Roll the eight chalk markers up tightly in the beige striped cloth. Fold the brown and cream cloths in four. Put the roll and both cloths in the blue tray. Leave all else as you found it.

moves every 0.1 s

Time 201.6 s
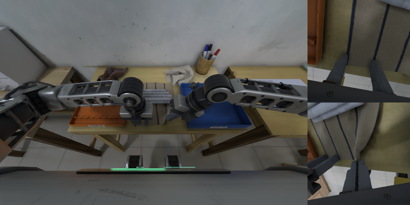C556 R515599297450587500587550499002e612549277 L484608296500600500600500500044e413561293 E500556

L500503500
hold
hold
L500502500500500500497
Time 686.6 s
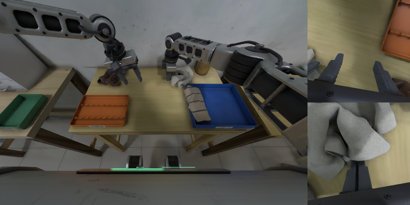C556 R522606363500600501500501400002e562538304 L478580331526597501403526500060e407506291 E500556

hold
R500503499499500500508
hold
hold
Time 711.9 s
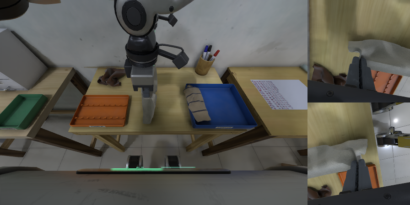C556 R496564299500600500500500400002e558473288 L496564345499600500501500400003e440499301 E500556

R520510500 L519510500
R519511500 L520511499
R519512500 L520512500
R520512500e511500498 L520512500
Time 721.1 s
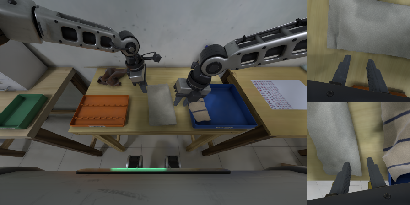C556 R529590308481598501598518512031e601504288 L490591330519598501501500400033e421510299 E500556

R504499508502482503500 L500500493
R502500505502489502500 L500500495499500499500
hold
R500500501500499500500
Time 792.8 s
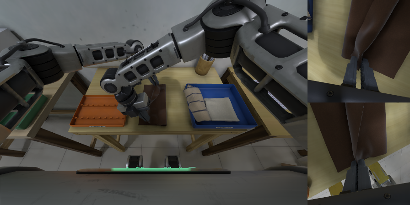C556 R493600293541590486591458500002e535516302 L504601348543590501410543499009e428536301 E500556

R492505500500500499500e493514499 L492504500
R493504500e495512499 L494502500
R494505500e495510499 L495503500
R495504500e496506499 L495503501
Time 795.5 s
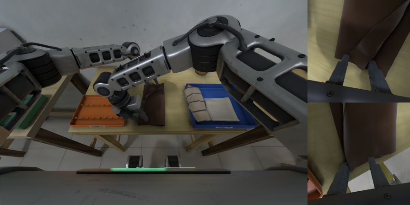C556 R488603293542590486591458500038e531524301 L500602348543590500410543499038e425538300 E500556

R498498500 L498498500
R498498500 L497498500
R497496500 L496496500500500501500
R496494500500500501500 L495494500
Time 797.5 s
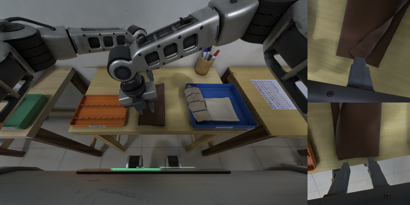C556 R494589300518598499597482515036e550513308 L498596349522598500402522497000e427530307 E500556

R521495503501486507500 L508501495500499506500
R521497504500485506500 L508502495500500505500
R522497504500485506500 L509502494500500505500
R523497505499485507500 L509503494500500504500
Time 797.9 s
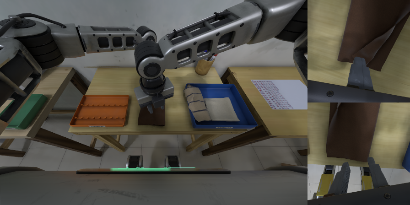C556 R502587301509600502594490534036e566512307 L501597347515599500401515497000e433529309 E500556

R523497505499484507500 L509503494500500504500
R522498505500484506500 L508505495500500505500
R522498504500485506500 L508505495500500505500
R522499504500485506500 L507505495500500504500
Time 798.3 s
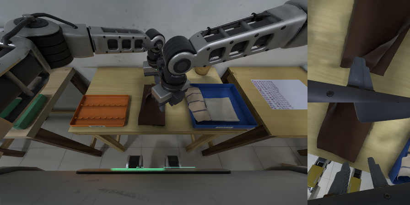C556 R512586303499600503584500555036e583513303 L504598345509600500400509497000e439529309 E500556

R521499505500485507500 L505505496500500504500
R520499506499484507500e534503482 L504505496500500505500
R519499505499484506500 L503505497500500505500
R518500505501484505500 L502505498500500504500
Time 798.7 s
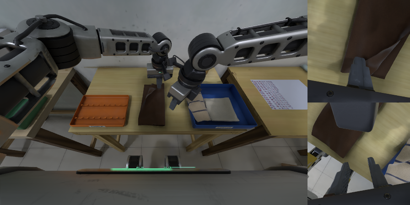C556 R523582302487599500565508575036e599512292 L508597339501600501400501496000e445525305 E500556

R517501505502483505500 L500505499
R516501505504482505500 L500505499
R516501505504482504500 L500505499
R515502506504482504500 L500505500
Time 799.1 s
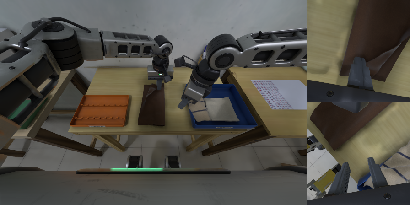C556 R530583304480598501543508590036e609515285 L508599338500600500400500495000e446526305 E500556

R515502507504482504500 L500505500
R514502506505482504500 L500506500
R513503506505482504500 L500506499
R512504506504481505500 L500506500
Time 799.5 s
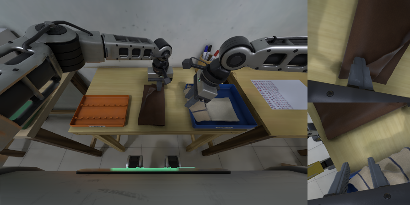C556 R536584307473596501516503599036e615518278 L508602338500600500400500495000e447528305 E500556

R512504506504481505500 L500506500
R509503505504486503500 L500505500
R504501502502493501500
Re500495500
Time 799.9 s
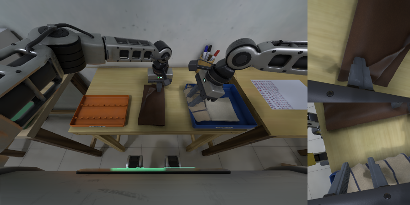C556 R539585308469595500499500600036e618520274 L508604338500600500400500495000e447529304 E500556

hold
hold
hold
L499502500
L497504501
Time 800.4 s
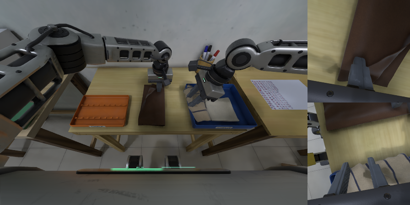C556 R539585308469595500500500600036e618518274 L508604338500600500400500495000e447529304 E500556

L495504502
L494503502
L492502503
L491501503
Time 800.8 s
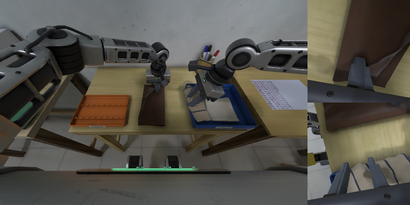C556 R539585308469595500500500600036e618518274 L505605339500600500400500495000e445530304 E500556

L489501504
L488500504
L487500504
L487500504
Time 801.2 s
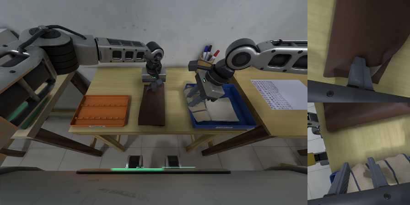C556 R539585308469595500500500600036e618518274 L500605341500600500400500495000e441529304 E500556

L487500505
L488500505
L488500505
L489500505
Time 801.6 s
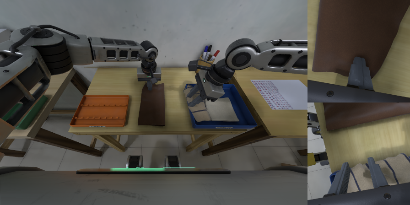C556 R539585308469595500500500600036e618518274 L495606343500600500400500496000e437529304 E500556

L489500505
L489499504
L490499503
L491499502
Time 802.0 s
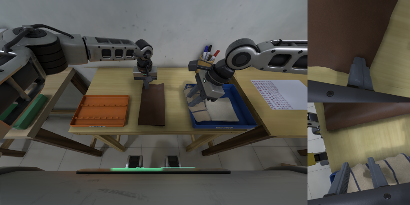C556 R539585308469595500500500600036e618518274 L490605344500600500400500496000e434529303 E500556

L492496501
L493491500
L494486499
L495484499
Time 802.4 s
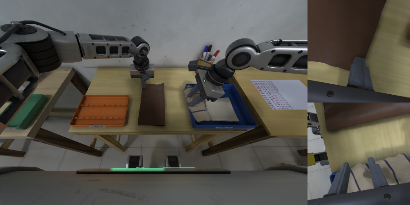C556 R539585308469595500500500600036e618518274 L487602345500600501400500495000e431527303 E500556

L498488499
hold
L500500500
hold
R500500501500500500505 L500500499500499500538
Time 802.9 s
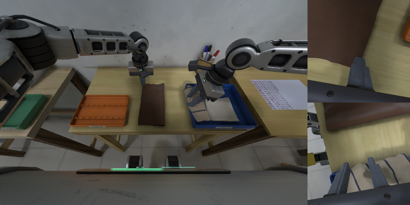C556 R539585308469595500500500600036e618518274 L486599344500600501400500495000e430525303 E500556

R496501503 L498498496499494499500
R491502505 L496495492499487497500
R489502507500500500497 L496494490499483497500
R489502507 L497494490499483497500
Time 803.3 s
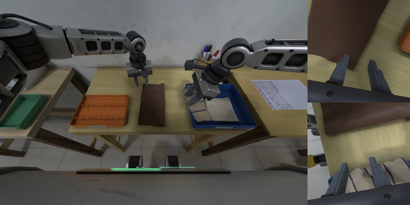C556 R536586310469595500500500600041e616519277 L485597342503600500402503479038e426524302 E500556

R490502506 L498495491499484497500
R490502506 L498495491498484497500
R489503506 L498496490498483497500
R489504506 L498496490499483497500
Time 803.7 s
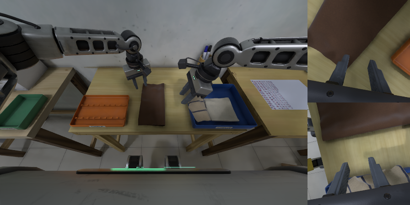C556 R532586312469595500500500600038e612519282 L484595338507600499409506459038e421524300 E500556

R489503505 L498497490499483497500
R489503505 L499497491498484497500e489496496
R490504506 L500499491498484497500e491496496
R490504505 L500499491499483497500
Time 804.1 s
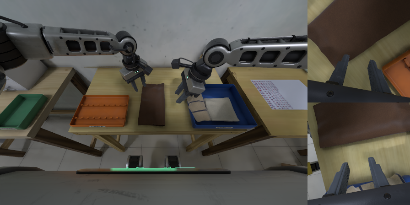C556 R527588315469595500500500600038e608520286 L484594333512599500424509435038e416522299 E500556

R490503505 L499500491498483498500
R489504504500501500500 L500500491497484498500
R489505504 L501501491497484498500
R489505504 L501501491497484499500
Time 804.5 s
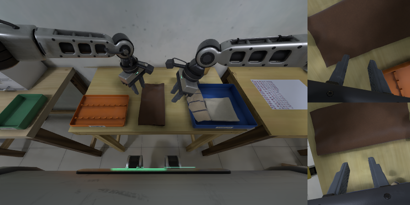C556 R522590317469595500501500600038e604521289 L484594330516599500443509418038e413522297 E500556

R489505504500501500500 L502501491497484499500
R490505504 L502501492497484499500
R489506504 L502502492497484498500
R489506504 L503502492497483498500
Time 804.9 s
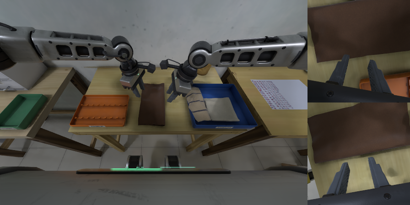C556 R518592318469595500501500600038e599522293 L485594326518598500465506407038e412522296 E500556

R489506503500501500500e490500507 L503503491496483499500
R489506503 L504503491496484499500
R489507503501501500500 L504504492497484498500
R490507502 L504504493497485498500
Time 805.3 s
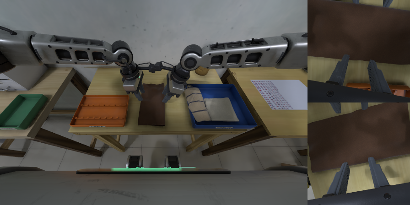C556 R513595320469595501502500600038e595523296 L486596322520598499489502401038e411524296 E500556

R494504502500501500500 L502502495498491499500
hold
hold
L500500501500500500500
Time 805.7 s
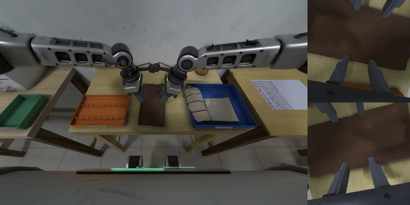C556 R511596320469595501503500600038e593524296 L487596321521598499497500400038e411524296 E500556

hold
hold
R501506500500499500505 L502506500500499500505
R501513501 L504512500
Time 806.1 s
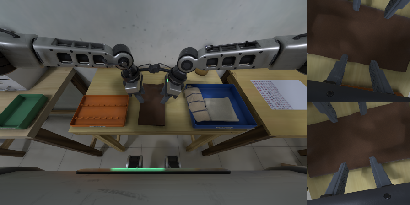C556 R511597320469595501503500600043e593524296 L487597321521598499498500400043e411524296 E500556

R501515501500499500497 L503514499500499500497
R500512501 L502513499
R500510501 L501510500
R500508500 L501509501
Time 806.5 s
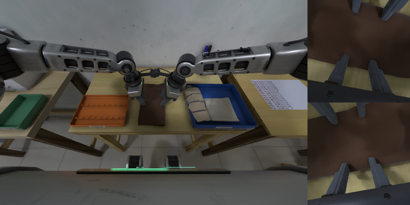C556 R512603321469595501502500600040e593527297 L488603321521598500499500400040e413527297 E500556

R500507500 L500507500
R500506500 L499506500
R500505500 L500505500
R500504500 L500505500
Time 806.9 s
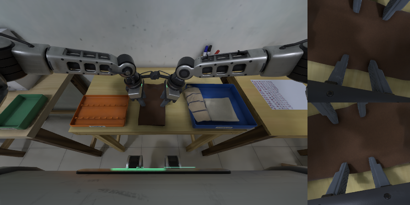C556 R512605321469595501502500600040e592529297 L488606321521598500499500400040e413529297 E500556

R500503500
R500502500 L500503500
R500502500
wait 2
R500502500500499500497 L500502500500500500497
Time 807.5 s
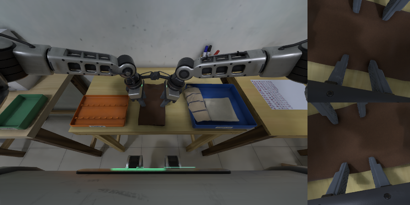C556 R512606321469595501502500600040e592529297 L488606321521598500499500400040e413529297 E500556

hold
R500502500500500500497 L500503500500500500497
hold
R500502500499500500497 L500502500500500500497
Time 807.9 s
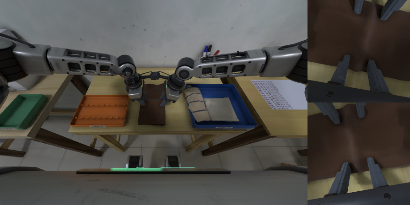C556 R511606321469595501501500600034e592529297 L488606321521598500499500400035e413529297 E500556

hold
R500502500500500500497 L500503500500500500497
hold
R500502499500500500497 L499502500500500500497
